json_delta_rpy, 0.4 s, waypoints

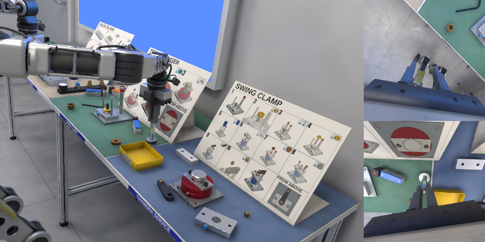R 552 -226 96, 0 0 -100, 13 -99 0, 11. L 310 229 197, -1 1 -100, 34 -94 -1, 42. Base. Camera -182 -1021 567, 68 61 -40, 70 -70 12

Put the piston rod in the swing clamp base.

{"right": {"position": {"x": -9.3, "y": 7.6, "z": 90.9}, "rotation": {"roll": 0.0, "pitch": 0.1, "yaw": -1.0}, "grip": 0.00}, "left": {"position": {"x": 0.2, "y": -0.2, "z": -0.2}}}
